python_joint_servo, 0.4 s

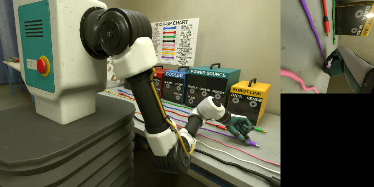R joints 8 20 92 -31 -66 3, 456 -494 12, -15 -73 -67, 98 -20 0, 6, tips 14 33 125, 15 64 126, 6 44 74, -10 40 66, -22 39 60. Torso joints 319. Base. Camera -285 -423 377, 81 51 -28, 54 -84 3
arm.servo_j([0.140, 0.343, 1.605, -0.543, -1.159, 0.060])
arm.gripper.move(0.006)
arm.move_thumb(0.014, 0.033, 0.125)
arm.move_index(0.015, 0.064, 0.126)
arm.move_middle(0.006, 0.044, 0.074)
arm.move_ring(-0.010, 0.040, 0.066)
arm.move_little(-0.022, 0.039, 0.060)
torso.move(0.319)
base.move(0.000, 0.000, 0.000)

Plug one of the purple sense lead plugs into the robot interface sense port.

arm.servo_j([0.139, 0.344, 1.602, -0.535, -1.161, 0.060])
arm.gripper.move(0.000)
arm.move_thumb(0.018, 0.060, 0.113)
arm.move_index(0.020, 0.035, 0.114)
arm.move_middle(0.006, 0.044, 0.071)
arm.move_ring(-0.010, 0.040, 0.063)
arm.move_little(-0.021, 0.039, 0.057)
